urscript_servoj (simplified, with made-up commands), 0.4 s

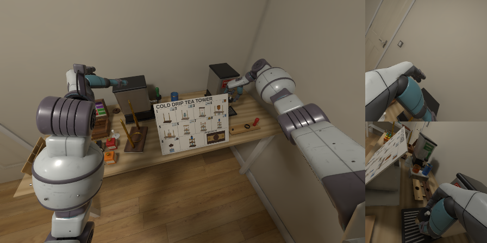R joints 78 30 -31 35 76 -81 -75, 890 -411 141, -1 0 -100, 44 90 0, 20, tips 22 31 153, 22 88 155, 8 54 89. L joints 35 18 -8 144 -10 -86 95, 641 219 470, 85 -40 -34, -46 -88 -11, 119, tips 21 13 152, 30 -130 154, 6 -130 154. Torso joints 524. Base. Camera 162 -8 718, 68 -7 -73, -10 -100 0
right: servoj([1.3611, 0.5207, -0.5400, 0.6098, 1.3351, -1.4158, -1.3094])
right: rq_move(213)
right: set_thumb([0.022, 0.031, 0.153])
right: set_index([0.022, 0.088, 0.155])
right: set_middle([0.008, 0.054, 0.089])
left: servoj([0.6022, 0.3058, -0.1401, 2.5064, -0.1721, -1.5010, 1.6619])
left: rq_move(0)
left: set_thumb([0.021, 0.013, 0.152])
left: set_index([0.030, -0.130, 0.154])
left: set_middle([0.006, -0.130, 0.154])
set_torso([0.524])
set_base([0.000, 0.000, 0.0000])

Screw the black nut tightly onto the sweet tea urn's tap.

right: servoj([1.2440, 0.5985, -0.5393, 0.8614, 1.2845, -1.2637, -0.9313])
right: rq_move(244)
right: set_thumb([0.023, 0.046, 0.149])
right: set_index([0.024, 0.072, 0.151])
right: set_middle([0.008, 0.054, 0.084])
left: servoj([0.6032, 0.3056, -0.1405, 2.5063, -0.1724, -1.5015, 1.6618])
set_base([0.000, 0.000, 0.0003])
